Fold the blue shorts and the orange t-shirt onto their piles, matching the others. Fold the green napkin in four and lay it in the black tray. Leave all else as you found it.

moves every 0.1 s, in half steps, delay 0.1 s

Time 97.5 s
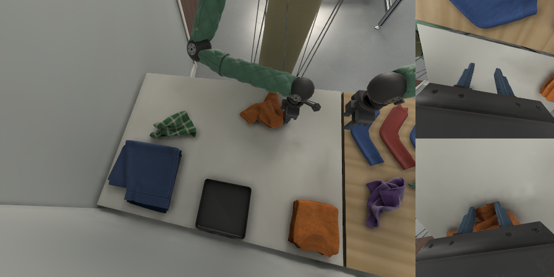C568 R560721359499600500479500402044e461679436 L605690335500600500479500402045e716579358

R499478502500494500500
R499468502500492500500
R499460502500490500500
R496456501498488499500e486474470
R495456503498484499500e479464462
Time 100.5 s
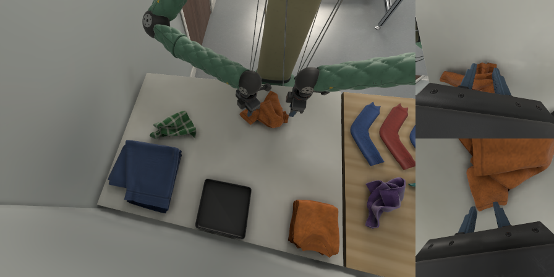C568 R514713365500600500554500416038e419650448 L563709360500600500479500402036e675599341

hold
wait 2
R504498499
hold
R504496501
hold
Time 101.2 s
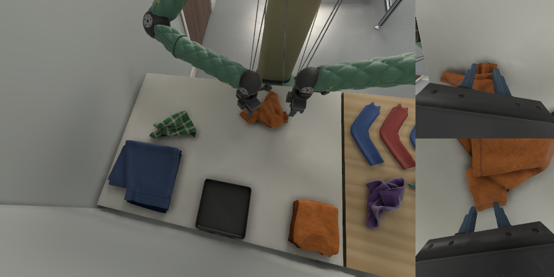C568 R514713364500600500554500416038e420650448 L563709360499600500479500402036e676600341

hold
R502502501 L499502502
R502506501 L497508503
R501510503 L495516503
R501514503 L494522505e480512498
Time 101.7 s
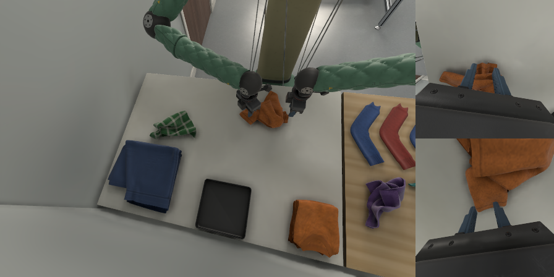C568 R514714364500600500554500416038e420650448 L563710360499600500479500402036e675600341

R502518501 L494524506
R503516499 L492524504
R502516501 L494524505
R502518501 L496524505
R502518501e507504492 L496524505
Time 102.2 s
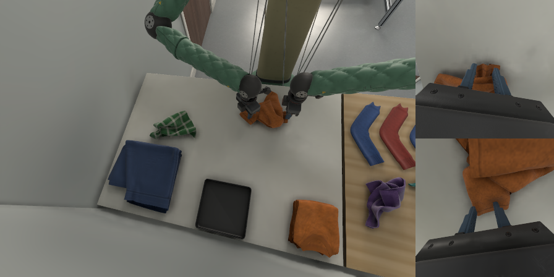C568 R514718364500600500554500416038e421652449 L560717361500600500479500402036e671604341

R502516501500500500497 L497524503
R502512501 L497518503
R502508501 L499512502
R501510503 L501506503
R501510503501500503494 L504506501500500500492
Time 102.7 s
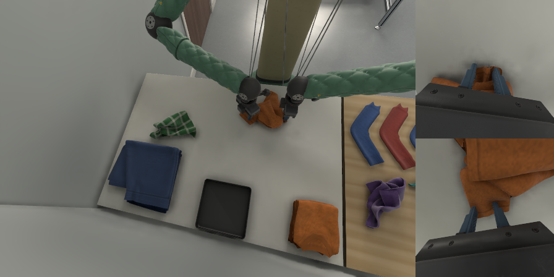C568 R514721364501600500554499416035e421652449 L559722361499600500479500402036e669608342

hold
hold
L503504503
R499508504502500501495 L503504503502500501496
hold
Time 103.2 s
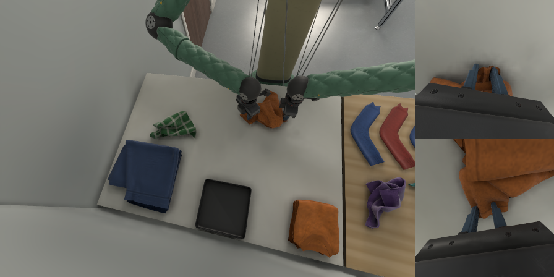C568 R514722364501600499554499416029e422652449 L559722361499600499479499402029e669608342

R498508506501500503494 L503504503503500499494
hold
R499510504501500503494 L503504505500500500495
hold
hold
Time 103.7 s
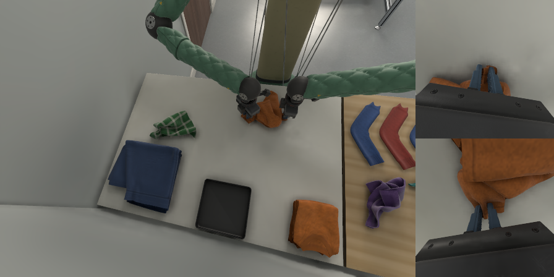C568 R514722364501600499554499416015e421652449 L559722361499600499479499402015e669608342

R498510506501500503495 L503504503503500499495
hold
hold
hold
R501508504501500503496 L503504503500500500497
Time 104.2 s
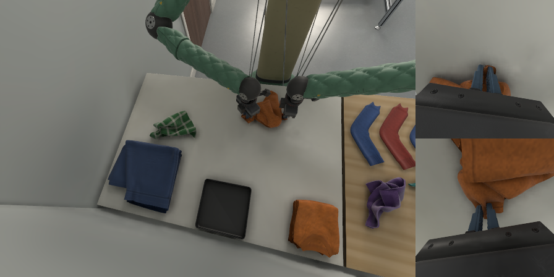C568 R514722364501600499554499416011e421652449 L559722361500600500479500402010e669608342

hold
hold
R501510504502500501500
hold
L503506503502500501490
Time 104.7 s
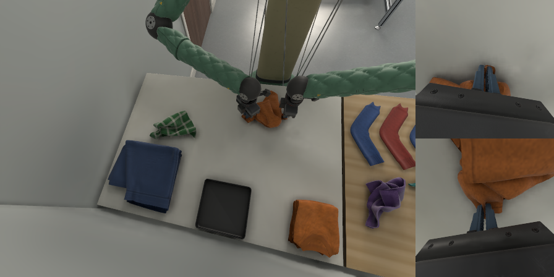C568 R514722364501600499554499416007e422652449 L559722361500600499479499402006e669608342

hold
hold
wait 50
R500504506501504503500 L506500502
R499498508501508503500 L508492502500500500500
R499488510502512501500 L510484501498500499500
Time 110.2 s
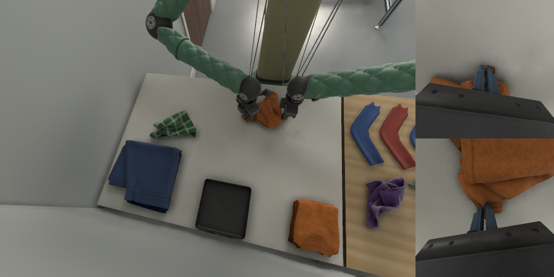C568 R514721364500600500553500415006e422653449 L559722361499600500479500402005e669608342

R498476512500514500490 L513474500
R498464512500518500500 L513464498496500501500
R498458512500522500500 L516456497e516470497
R499452510500528500500 L518452495496500501500e520464496
R500448506497530501500 L521448492496500501500
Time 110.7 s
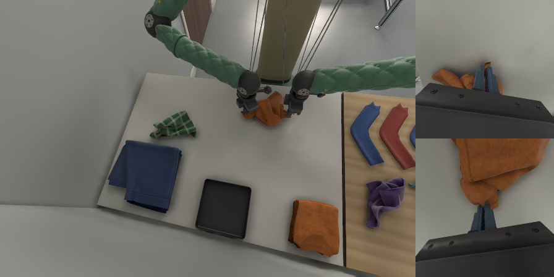C568 R513715366500600500540500409004e420652451 L562715360499600497479497402005e673603342

R502444501496528501500 L521446492495500503500
R501442498494528500500e498494493 L522446490493500502500
R501442498492528499500e496492492 L523446488
R501442498492530499500e500496494 L523444488496500501500
R503442499492528499500e502498492 L523444486494500500500
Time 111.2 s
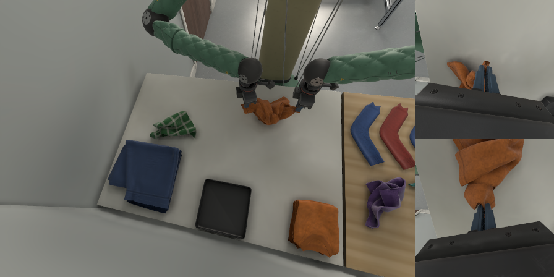C568 R513699366500600495512495401004e418650452 L568700357498600492479492403005e681594342

R501440496494528500500 L521444488494500500500
R499442496494528500500 L519446485496500501500
R501442496492528499500 L517446486496500501500e520466504
R501444496492526499500 L516446484494500500500e520466504
R501444496494522500500 L513444485493500502500e517466505
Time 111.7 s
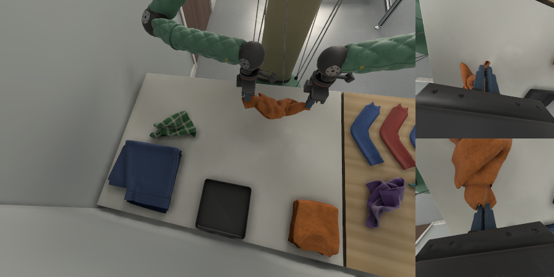C568 R513684365498599488486488402004e418650451 L573685353497599487479487403005e689584344

R500442494493512502500 L511442487493500502500e515466505
R500444494493504502500 L509444486e513470504
R501442490 L507442485496500501500e515472505
R502444488496500501500 L505442485494500500500e510470503
R502444486493500502500 L505442483493500502500e511466504
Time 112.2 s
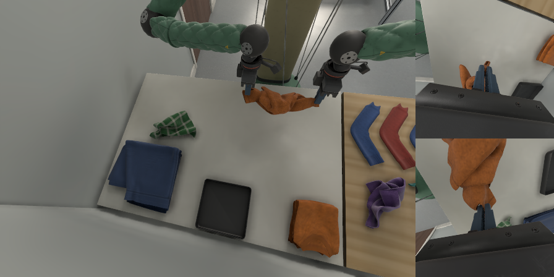C568 R513669362497599483479483404004e418647447 L575670348496598483479482404005e694575345

R501444484493500502500 L505444483495500503500
R502444482495500503500 L504442482496500501500
R502446480495500503500 L504444482494500500500
R502452482496500501500 L501448484494500500500
R501458484496500501500 L500456485496500501500
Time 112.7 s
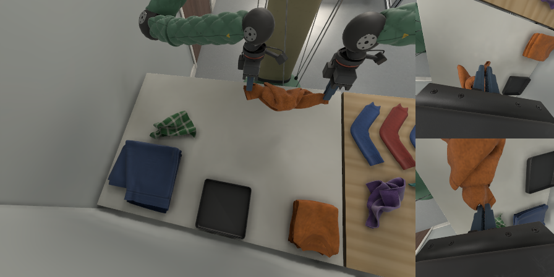C568 R513656357495597478479478405004e419643439 L576656343495597478479477405005e698566347

R500462485496500501500e503484476 L498462487496500501500
R502468488496500501500 L499468489
R501476492 L500476494497500501500
R501484496497500501500 L501482496
R501490498 L500488500
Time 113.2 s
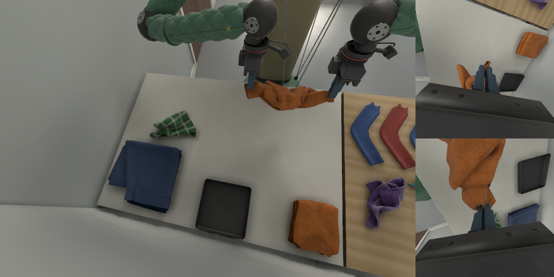C568 R513648354495597476480475405004e420640435 L575648340494597475479475405005e700561348

hold
hold
hold
hold
hold
R501498504
